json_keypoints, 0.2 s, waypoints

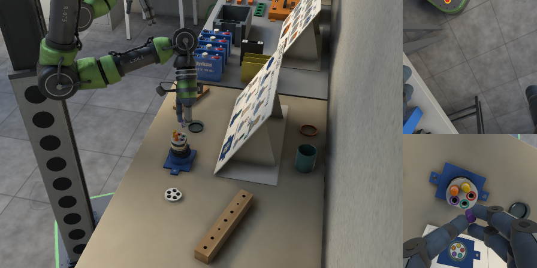R 289 -256 1005, -5 11 -99, 5 99 11, 0, tips 0 -9 145, 12 10 148, -12 4 145. L 272 420 1042, 0 0 -100, -51 86 0, 126, tips 0 75 145, 12 -74 147, -12 -74 147. Base. Camera 55 -1268 1802, 21 74 -64, 96 -27 0
{"right": {"points": [294.5, -269.4, 1123.7, 288.0, -266.0, 1003.5, 289.1, -246.2, 1005.6], "thumb": [0.0, -9.4, 145.1], "index": [11.5, 10.4, 147.9], "middle": [-11.5, 3.9, 144.7]}, "left": {"points": [271.8, 420.3, 1162.4, 234.8, 483.3, 1042.4, 308.7, 357.3, 1042.4], "thumb": [0.0, 75.2, 145.4], "index": [11.5, -74.1, 146.5], "middle": [-11.5, -74.1, 146.5]}, "base": [0.0, 0.0, 0.000]}

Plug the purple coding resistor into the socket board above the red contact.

{"right": {"points": [285.7, -288.3, 1126.5, 279.1, -285.7, 1006.3, 280.9, -265.9, 1008.3], "thumb": [0.0, -3.6, 142.8], "index": [11.5, 1.0, 144.4], "middle": [-11.5, 4.1, 144.7]}, "left": {"points": [272.0, 420.2, 1162.3, 234.9, 483.3, 1042.4, 308.8, 357.3, 1042.3]}, "base": [0.1, 0.0, 0.000]}
